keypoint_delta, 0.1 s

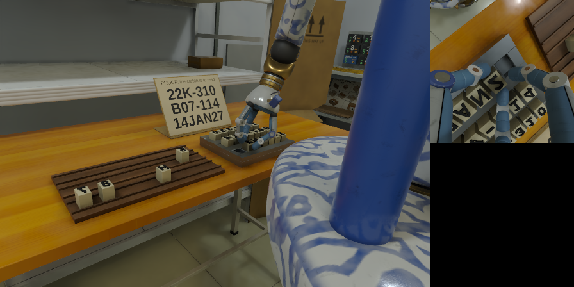R 97 262 695, -33 91 -23, -87 -21 45, 30, tips 0 -26 146, 15 9 143, -22 13 146. Base. Camera 315, 2 37 93, 100 -5 0

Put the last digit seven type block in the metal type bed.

R500498500504501498496500502t500500500i501501500m500500500 B500500500
